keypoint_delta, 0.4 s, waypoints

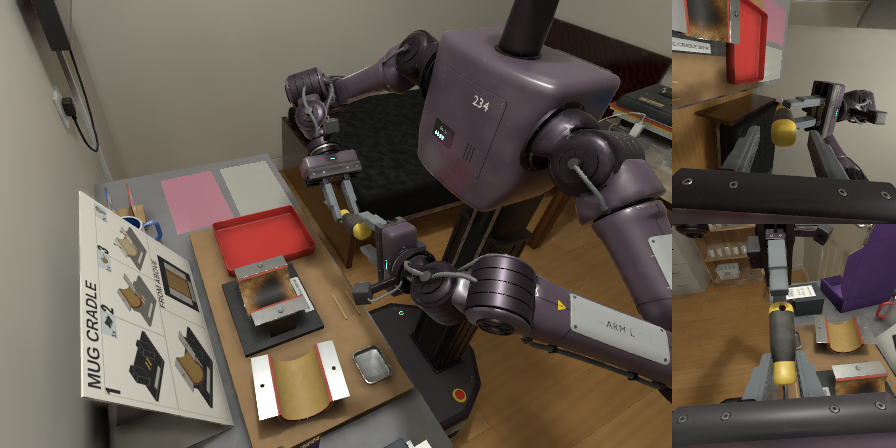R 56 482 570, 35 51 -78, -91 -1 -41, 26. L 91 463 492, -38 34 86, -17 -94 29, 55. Base. Camera 735, 5 67 74, 100 -8 0

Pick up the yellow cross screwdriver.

R499500501478499489524500510 L480517545500500500500500500 B500500500
